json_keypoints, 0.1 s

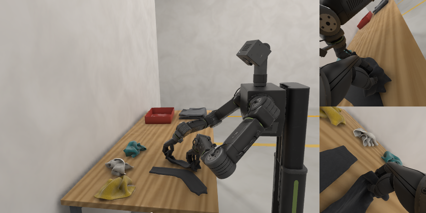R 560 -83 48, 3 0 -100, 100 -6 3, 3, tips 13 35 102, 17 50 105, 4 51 105, -11 47 102, -24 48 92. L 389 12 48, 2 -2 -100, -57 82 -3, 1, tips 13 -37 102, 17 -51 105, 3 -51 105, -10 -47 102, -23 -48 92. Base. Camera 302 1256 676, 21 -95 -22, -98 -20 -6
{"right": {"points": [555.9, -83.0, 167.6, 548.5, -82.4, 47.3, 571.1, -83.8, 48.0], "thumb": [13.3, 35.1, 102.5], "index": [17.2, 49.8, 104.6], "middle": [3.7, 50.9, 104.6], "ring": [-10.7, 47.5, 102.4], "little": [-23.6, 48.4, 91.9]}, "left": {"points": [386.8, 15.0, 168.1, 382.7, 20.7, 47.9, 394.5, 3.6, 48.5], "thumb": [13.3, -37.2, 101.8], "index": [17.2, -50.6, 104.7], "middle": [3.2, -50.5, 104.6], "ring": [-10.3, -46.7, 102.4], "little": [-22.6, -48.2, 91.9]}, "base": [0.0, 0.0, 0.000]}

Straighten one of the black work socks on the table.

{"right": {"points": [552.1, -59.0, 168.9, 545.9, -58.6, 48.6, 565.9, -60.0, 49.3], "thumb": [13.5, 42.9, 99.5], "index": [17.1, 45.7, 103.3], "middle": [3.7, 50.0, 103.6], "ring": [-10.7, 47.2, 102.3], "little": [-23.5, 48.4, 91.9]}, "left": {"points": [387.2, 48.0, 168.6, 383.3, 53.4, 48.4, 394.4, 36.8, 48.9], "thumb": [14.1, -42.4, 99.7], "index": [17.0, -45.0, 103.0], "middle": [3.3, -49.0, 104.0], "ring": [-10.4, -46.6, 102.4], "little": [-22.7, -48.1, 91.9]}, "base": [0.0, 0.1, 0.000]}
